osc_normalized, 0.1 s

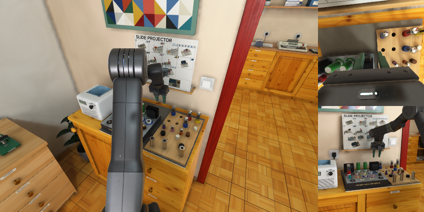R 647 -348 168, 17 -20 -96, -76 -65 0, 40. Base. Camera -87 -35 689, 75 -31 -58, -38 -92 0

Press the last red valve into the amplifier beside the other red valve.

[-0.066, -0.137, -0.014, -0.034, -0.028, 0.001, 0.28, 0.000, 0.000, 0.000]
